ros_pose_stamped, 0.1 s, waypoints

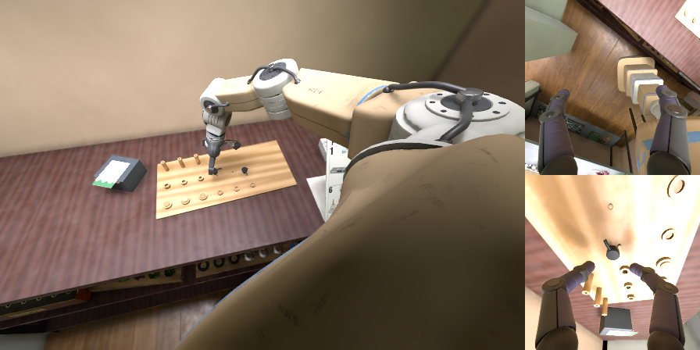R 540 -295 865, 19 17 -97, -67 74 0, 52, tips 0 -35 146, 0 34 146. L 355 312 1280, 0 0 -100, 0 -100 0, 126, tips 0 75 146, 0 -74 147. Base. Head -48 53. Camera 67 -55 1466, 40 -44 -80, -74 -67 0
right_pose: {position: {x: 0.5395, y: -0.2951, z: 0.8647}, orientation: {x: -0.355, y: 0.926, z: 0.048, w: 0.121}}
right_gripper: {position: 0.0521}
right_thumb: {thumb_x: 0.0000, thumb_y: -0.0349, thumb_z: 0.1464}
right_index: {index_x: 0.0000, index_y: 0.0338, index_z: 0.1464}
left_pose: {position: {x: 0.3553, y: 0.3120, z: 1.2799}, orientation: {x: 1.000, y: 0.001, z: -0.001, w: 0.000}}
left_gripper: {position: 0.1261}
left_thumb: {thumb_x: 0.0000, thumb_y: 0.0745, thumb_z: 0.1460}
left_index: {index_x: 0.0000, index_y: -0.0740, index_z: 0.1466}
base: {forward: 0.0000, left: 0.0000, turn_left: 0.000}
head: {pan: -0.839, tilt: 0.930}

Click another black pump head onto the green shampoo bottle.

right_pose: {position: {x: 0.5381, y: -0.2965, z: 0.8647}, orientation: {x: -0.363, y: 0.923, z: 0.044, w: 0.119}}
right_gripper: {position: 0.0522}
right_thumb: {thumb_x: 0.0000, thumb_y: -0.0350, thumb_z: 0.1464}
right_index: {index_x: 0.0000, index_y: 0.0339, index_z: 0.1464}
left_pose: {position: {x: 0.3557, y: 0.3119, z: 1.2798}, orientation: {x: 1.000, y: 0.001, z: 0.000, w: 0.000}}
head: {pan: -0.839, tilt: 0.926}
